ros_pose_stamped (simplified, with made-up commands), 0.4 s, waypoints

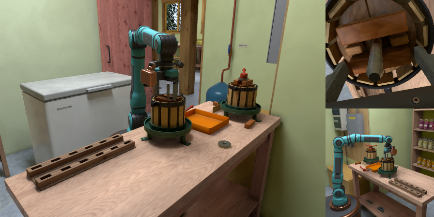R 636 230 220, 0 0 -100, 64 77 0, 99. Base. Camera 1661 273 500, -95 -5 -32, -6 100 0
pose: {position: {x: 0.6356, y: 0.2302, z: 0.2197}, orientation: {x: 0.339, y: 0.941, z: 0.000, w: 0.002}}
gripper: {position: 0.0989}
base: {forward: 0.0000, left: 0.0000, turn_left: 0.000}

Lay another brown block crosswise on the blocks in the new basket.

pose: {position: {x: 0.5899, y: 0.3146, z: 0.2835}, orientation: {x: 0.339, y: 0.941, z: 0.000, w: 0.002}}
